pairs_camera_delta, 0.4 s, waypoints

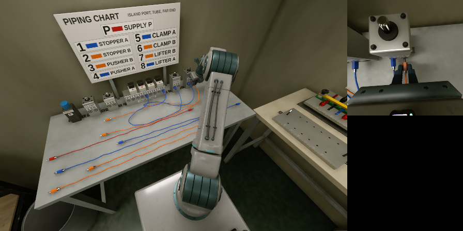R 149 -233 964, -18 31 93, 90 -33 28, 14. Base. Head -24 49. Camera 638, 0 -65 -76

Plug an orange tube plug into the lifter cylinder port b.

position x=-2 y=-3 z=+5 rotation rx=+0.1 ry=+0.4 rz=+0.5 grip=-14 | base forward=+0 left=+0 turn_left=+0.0 | head pan=-0.2 tilt=-0.3
